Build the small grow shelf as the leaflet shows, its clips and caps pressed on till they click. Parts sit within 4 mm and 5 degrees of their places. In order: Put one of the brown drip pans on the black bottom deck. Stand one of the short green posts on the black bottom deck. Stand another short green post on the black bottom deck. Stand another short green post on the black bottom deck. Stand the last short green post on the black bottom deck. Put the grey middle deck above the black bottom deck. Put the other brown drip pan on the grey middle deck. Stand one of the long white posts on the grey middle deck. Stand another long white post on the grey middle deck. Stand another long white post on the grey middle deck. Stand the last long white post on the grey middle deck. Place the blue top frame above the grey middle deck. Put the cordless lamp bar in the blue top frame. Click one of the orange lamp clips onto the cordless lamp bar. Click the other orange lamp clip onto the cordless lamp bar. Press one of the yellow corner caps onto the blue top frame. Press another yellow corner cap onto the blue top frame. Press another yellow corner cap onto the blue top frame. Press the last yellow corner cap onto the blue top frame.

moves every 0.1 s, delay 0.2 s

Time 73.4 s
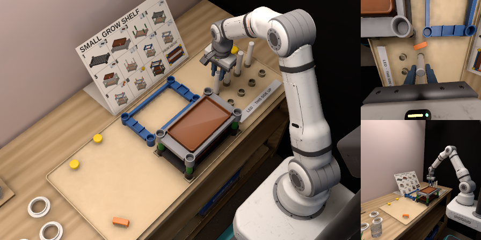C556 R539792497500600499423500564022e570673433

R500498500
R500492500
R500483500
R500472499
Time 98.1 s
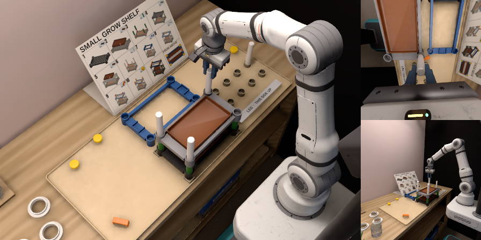C556 R529763475500600500423500564021e575660408

R500501500
hold
hold
hold
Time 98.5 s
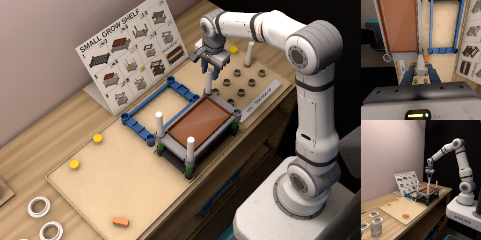C556 R529763475500600500423500564036e575660408

hold
hold
hold
hold
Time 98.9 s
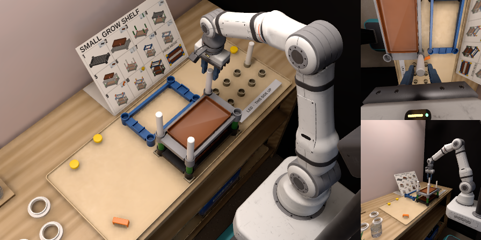C556 R529763475500600500423500564036e575660408

hold
R500488500
R500476500
R501472500
R503475503500500500504
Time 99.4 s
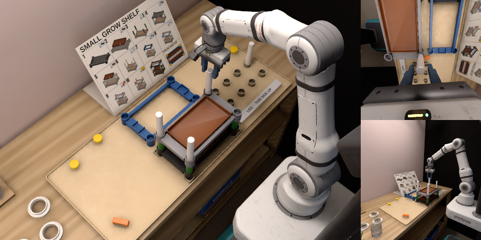C556 R529759475500600500423500564036e576659407

R507483510
R512492517
R520501527
R528508536
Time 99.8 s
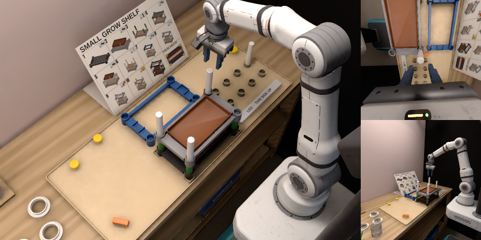C556 R531750478500600500423500564040e578658405

R531514541
R531516542
R531518541
R531519540
